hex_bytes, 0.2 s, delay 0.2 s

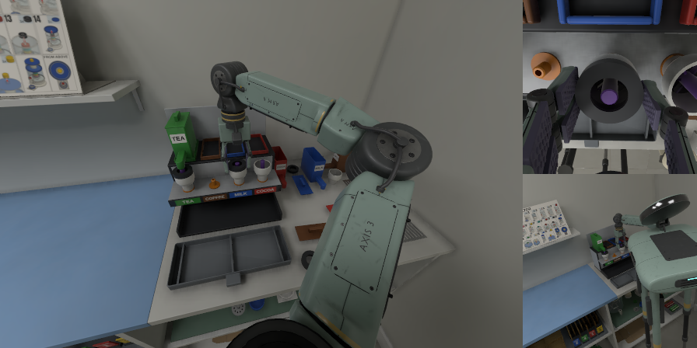R -78 322 467, -2 100 1, 98 2 20, 57. Base. Head 13 38. Camera 547, 0 62 79, 100 0 0

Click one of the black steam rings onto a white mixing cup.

7FB80278080080080099E800800800800800
